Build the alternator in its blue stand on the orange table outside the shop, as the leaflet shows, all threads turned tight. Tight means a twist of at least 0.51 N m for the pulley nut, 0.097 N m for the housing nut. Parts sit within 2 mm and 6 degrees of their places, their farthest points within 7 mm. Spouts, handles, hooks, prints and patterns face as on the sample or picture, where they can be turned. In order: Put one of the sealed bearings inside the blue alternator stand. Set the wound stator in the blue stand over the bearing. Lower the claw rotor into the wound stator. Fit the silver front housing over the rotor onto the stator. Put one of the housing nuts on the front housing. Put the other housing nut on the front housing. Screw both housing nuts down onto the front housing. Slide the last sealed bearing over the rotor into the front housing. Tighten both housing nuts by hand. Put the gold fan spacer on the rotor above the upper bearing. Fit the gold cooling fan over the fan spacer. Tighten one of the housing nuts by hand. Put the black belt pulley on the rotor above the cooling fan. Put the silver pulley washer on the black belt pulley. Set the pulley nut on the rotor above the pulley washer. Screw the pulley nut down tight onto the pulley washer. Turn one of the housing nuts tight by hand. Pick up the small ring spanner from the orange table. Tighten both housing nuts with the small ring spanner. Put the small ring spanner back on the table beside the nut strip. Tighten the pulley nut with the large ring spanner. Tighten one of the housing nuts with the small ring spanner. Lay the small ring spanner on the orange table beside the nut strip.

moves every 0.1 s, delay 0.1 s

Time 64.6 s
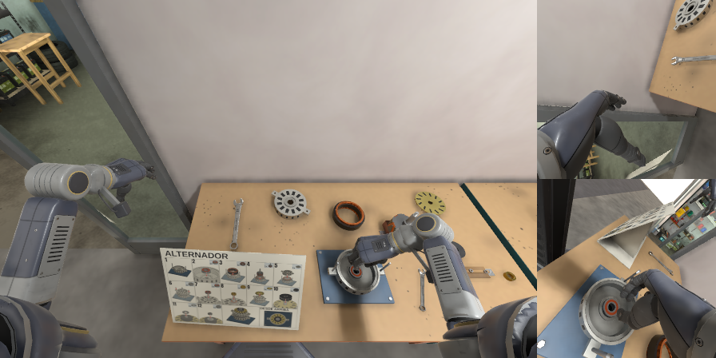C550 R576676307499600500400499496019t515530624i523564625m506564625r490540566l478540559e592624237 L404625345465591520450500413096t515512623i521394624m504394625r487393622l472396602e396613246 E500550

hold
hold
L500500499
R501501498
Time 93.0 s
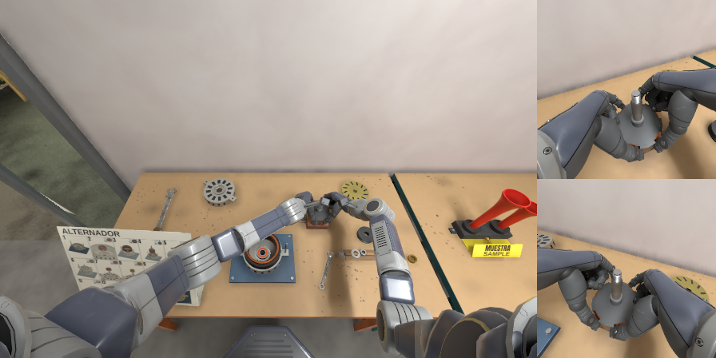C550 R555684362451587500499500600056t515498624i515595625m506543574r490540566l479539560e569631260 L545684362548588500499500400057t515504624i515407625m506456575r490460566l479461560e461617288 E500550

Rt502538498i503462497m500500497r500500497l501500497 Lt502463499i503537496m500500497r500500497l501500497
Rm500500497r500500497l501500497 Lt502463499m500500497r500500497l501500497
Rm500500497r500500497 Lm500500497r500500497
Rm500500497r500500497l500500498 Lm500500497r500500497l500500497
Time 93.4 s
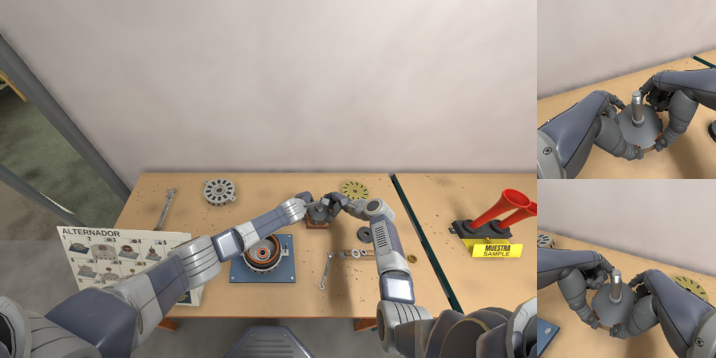C550 R555684362451587500500500600054t515499625i515593626m506543570r490540562l479539556e569631260 L545684362548588500499500400055t515502625i515409626m506456570r491460562l480461556e461617288 E500550

Rm500500497r500500497l500500498 Lm500500497r500500497
hold
Rm500500497r500501497l500501498 Lm500500497r499499498l500499498
hold
Rm500500497l500501498 Lm500500497r500499498
R497499499 L501499499
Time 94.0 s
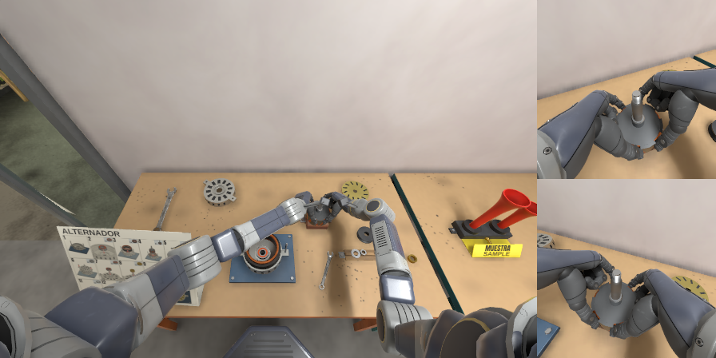C550 R555684362451587500500500600054t515499625i515593626m506544565r490541558l478540552e569631260 L545684362548588500500500400055t515502625i515409626m506456565r490460558l479460552e461617288 E500550

R495499499m500501499r500501499l500501499 L503499499m500499498r500499499l500499499
hold
L502500498
Rm500501499r500502499l500501500 Lt504463499r499499499l500499499
R495500498
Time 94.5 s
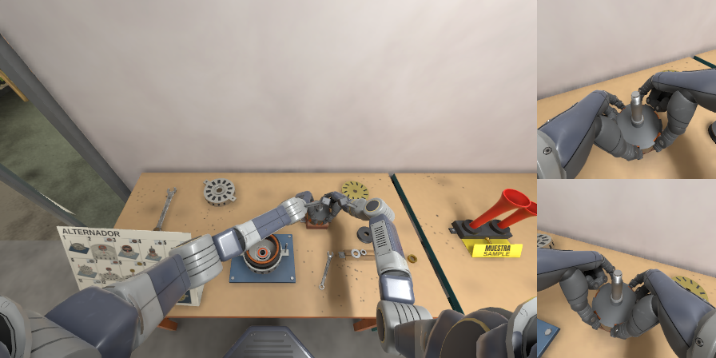C550 R555684362451587500500500600055t514499625i514593626m506545563r490542556l478541551e569631260 L546684363548588500500500400055t514502625i515409626m506455562r490458556l478459551e462616289 E500550

L501499497
R495497498 L501496497
R495492498 L502492497
R496483498 L502482497
R497472498501499500500 L502471498
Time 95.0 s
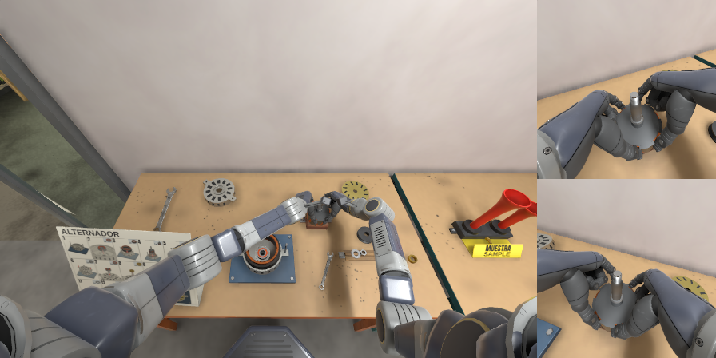C550 R554682361451587499500501600055t513499625i514593626m506545562r490543556l478542551e568631259 L545683362547588500500499400055t513502625i514409626m506455562r490458556l478458551e461617288 E500550

R497469498 L502468498
R496473498 L502472498
R497482499 L502481498
R497491499
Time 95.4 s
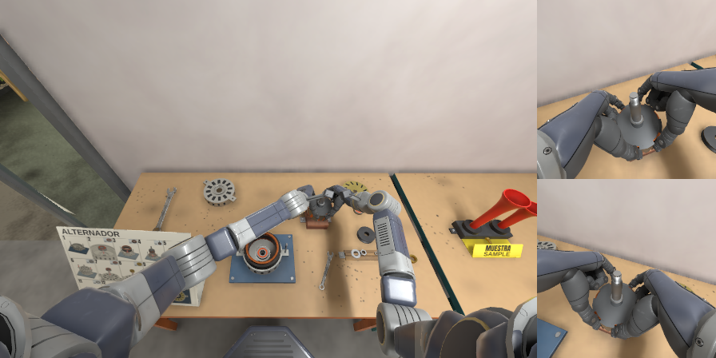C550 R554673361451587500500500600055t513499625i514593625m506545562r490543556l478542551e568631258 L545673362548588500500500400055t513502625i514409626m506455562r490458556l478458551e458617288 E500550

Rt506537498i504463497 Lt506463499r500499500
L502495499
hold
B492503500
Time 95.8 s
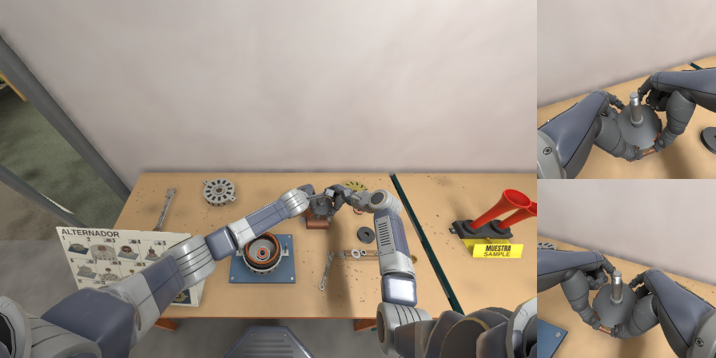C550 R554672361451587499500501600055t513499625i513593625m506545562r490543556l478542551e568631258 L545673362548588500500500400055t513502625i514409626m506455562r490457556l478458551e458617288 E500550

B478508500
B465512500
B460513500
B464512500
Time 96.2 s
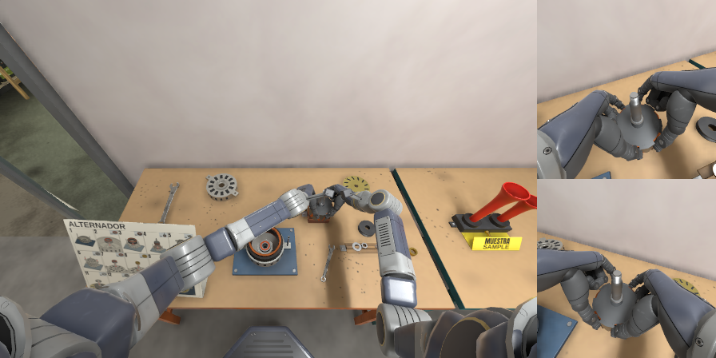C551 R554673359451587499500501600055t513499625i513593625m506545562r490543556l478542551e568631257 L545673360548588499500499400055t513503625i514409626m506455562r490457556l478458551e457617287 E500550

B477508500
hold
hold
hold
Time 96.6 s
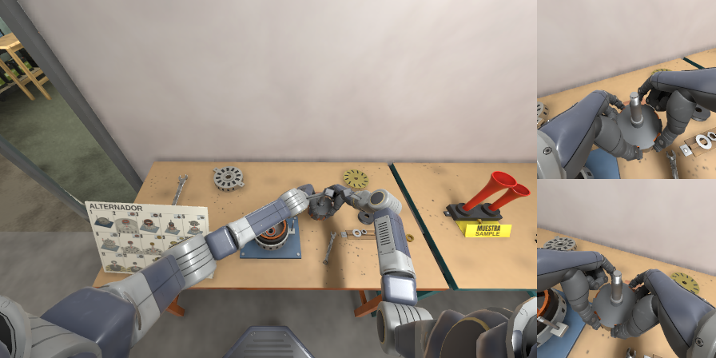C550 R555671363452588500500500600055t513499625i513593625m506545562r490543556l478542551e570631263 L546672364548588500500500400055t513503625i514409626m506455562r490457556l478458551e459617292 E500550

hold
hold
hold
hold
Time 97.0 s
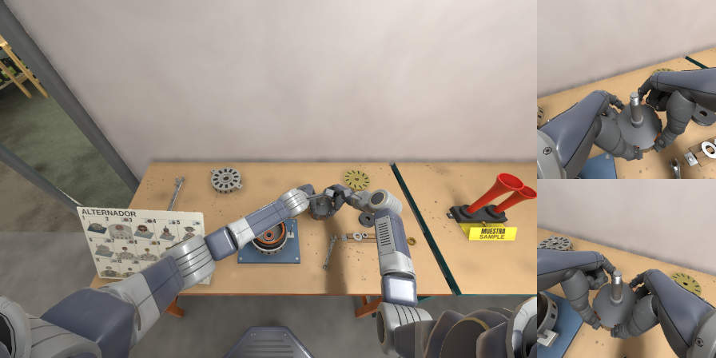C550 R554672360451587499500501600055t513499625i513593625m506545562r490543556l478542551e568631257 L545673361548588499500499400055t513503625i514409626m506455562r490457556l478458551e457617287 E500550

Lt507463499i503535496
hold
hold
R496482500 L501481500
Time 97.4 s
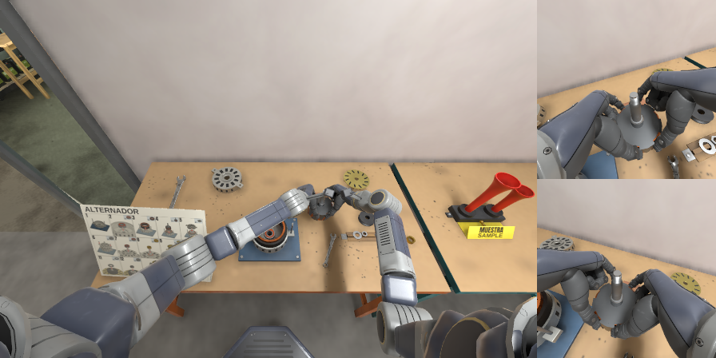C550 R554672361451587499499501600055t513499625i513593625m506545562r490543556l478542551e568631259 L546673362548588500500500400055t514503625i513409625m506455562r490457556l478458551e458617288 E500550

R493467496 L498466496
R484462491 L488461491
R473466487501499500500 L477465487500499499500
R465470486501498500500 L470470485500498499500
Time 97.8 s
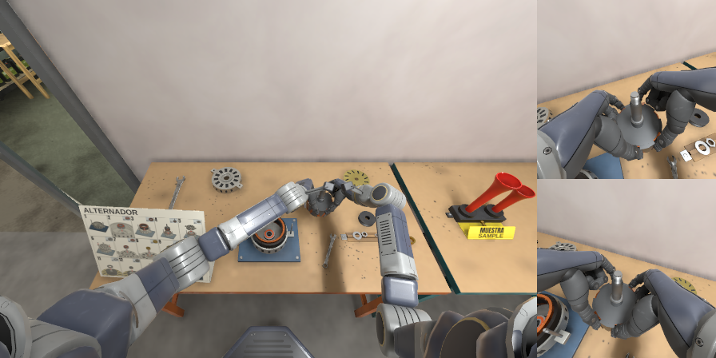C550 R551662359451587499499501600055t513499625i514593625m506545562r490543556l478542551e568631258 L542662360548588500500500400055t514503625i513409625m506455562r490457556l478458551e453618287 E500550

R463474486 L467474485
R462477485500498501500 L466477485500499500500e477510484
R462477484501498501500t507537498i503463497 L466478484500499500500
R461479483501498501500 L465480483500498499500
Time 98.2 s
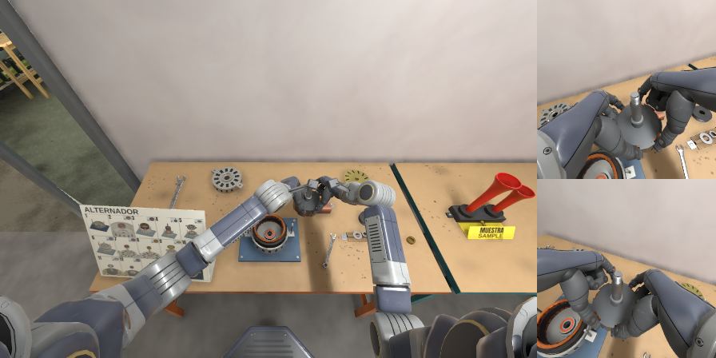C550 R537652354452587498497501600055t513499625i514593626m506545562r490543556l478542551e565633255 L528653354548588501502500400055t514503625i513409625m506455562r490457556l478458551e444624279 E500550

R459482483501498500500 L463483482
R458487483501498500500 L462487482500499499500
R458491482501498501500 L462491482500498500500
R459495483500498501500 L462496482500498500500
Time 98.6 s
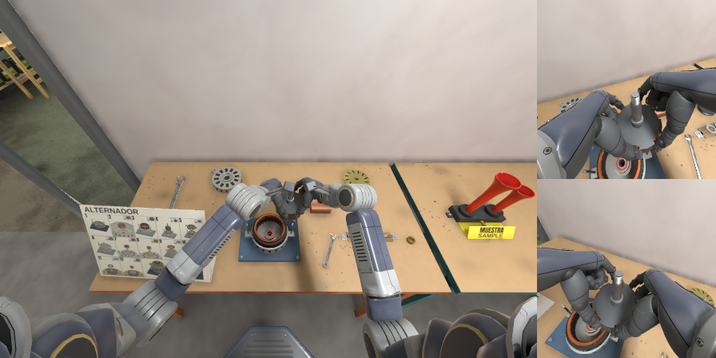C550 R521648347452588497494500600055t513499625i513593625m506545562r490543556l478542551e562633252 L512648348548588502505500400055t513503625i513409626m506455562r490457556l478458551e438630267 E500550

R461499484500498501500 L465501483
R472509488 L476509488500499499500
R484517492 L488517493
R492522496 L496523496
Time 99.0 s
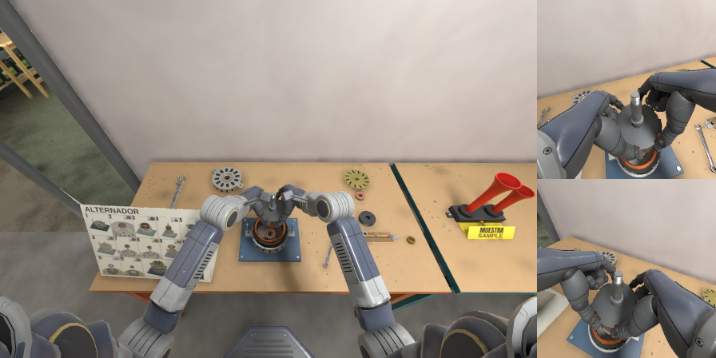C550 R508651342452587496492501600055t513499625i513593625m506545562r490543556l478542551e560634250 L499651342548587503507500400055t513503625i513409626m506455562r490457556l478458551e440634250 E500550

R497523498 L500524498
R498521498 L502522498
R498517498501500500500 L502518498
R498509498 L502509498
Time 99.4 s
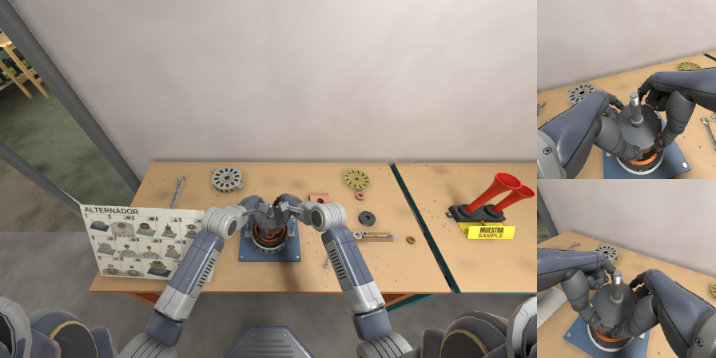C550 R507662342452587495492501600055t513499625i512593625m506545562r490543556l478542551e558635245 L498662342548588503506500400055t513503625i513409625m506455562r490457556l478458551e442635244 E500550

hold
L502497499
hold
R498496498 L502497498
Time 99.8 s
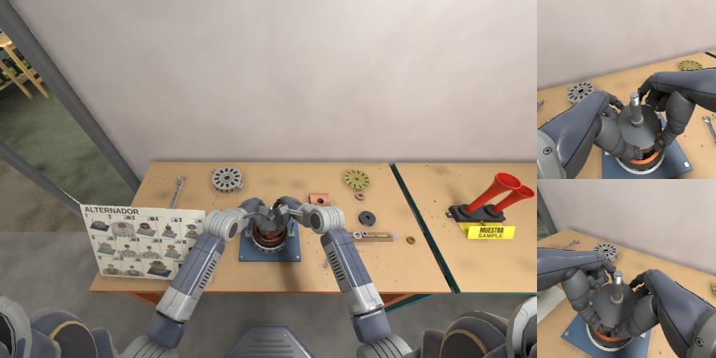C550 R507664342452588496492501600055t513499625i512593625m506545562r490543556l478542551e558635244 L498664342548588503507500400055t513503625i513409625m506455562r490457556l478458551e443635243 E500550

R497498495502503501500 L501498497501503500500
R496500492503507501500 L500500495502506500500
R496504493 L500504495502505500500
R497507496 L501508497
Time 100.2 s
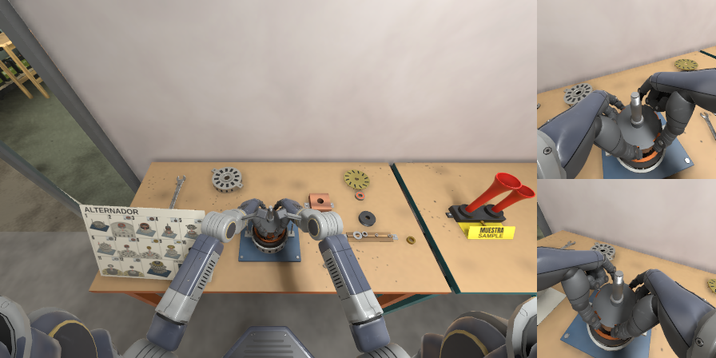C550 R506665340452587500498499600055t513499625i512593625m506545562r490543556l478542551e556635241 L498666341548588502501501400055t513503625i513409626m506455562r490457556l478458551e444635242 E500550

R498507498 L502508499500501499500
R498506499 L502507499
R498505499 L502506499
R498505499 L502506498
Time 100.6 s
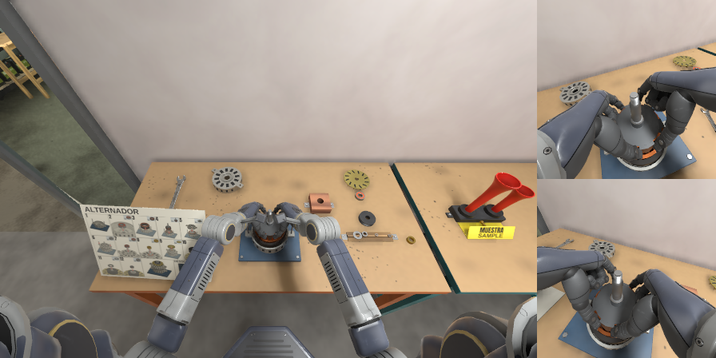C550 R506670340452588500498499600055t514499625i512593625m506545562r490543556l478542551e556635239 L497670341548588501499501400055t513503625i513409625m506455562r490457556l478458551e444635241 E500550

R497505498t505536498 L502506498
R497504498 L502505498
R498501499
R498498499
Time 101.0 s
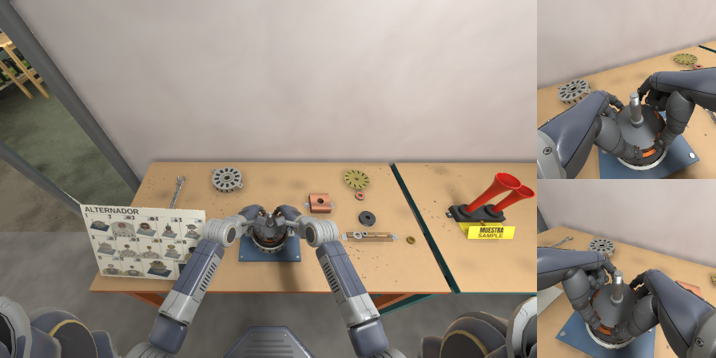C550 R506674340452588500498499600055t513499625i512593625m506545562r490543556l478542551e556635239 L497674341548588501499501400055t513503625i513409625m506455562r490457556l478458551e444635241 E500550

L502497499
hold
Rt503528500i504472499 Lt505472501i503527499
Rt501509501i501490501 Lt502491501i501509500
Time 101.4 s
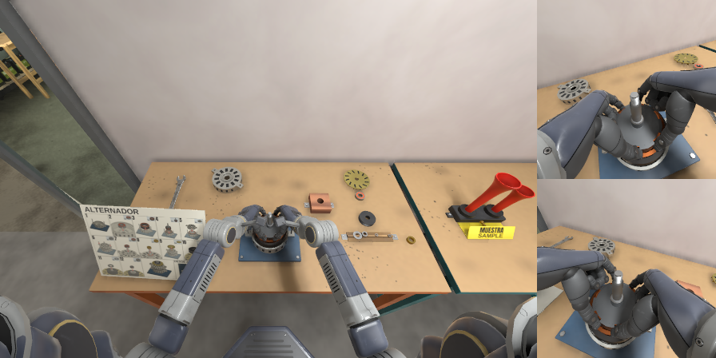C550 R506674340452587500498499600055t513499625i512593625m506545562r490543556l478542551e556635239 L497674341548588501500501400055t513503625i513409625m506455562r490457556l478458551e444635241 E500550

R498496499501501500500t500499500i500501500 Lt500501500i500499500
Rt501498500i500502500 Lt500502500i500498500
R499494499t501498500 L501495499t501502500i500498500
R500492498t501499500i501503500m500499503r500498502l500499502 L500493498t501501500i501495500m500501503r500501502l500501502
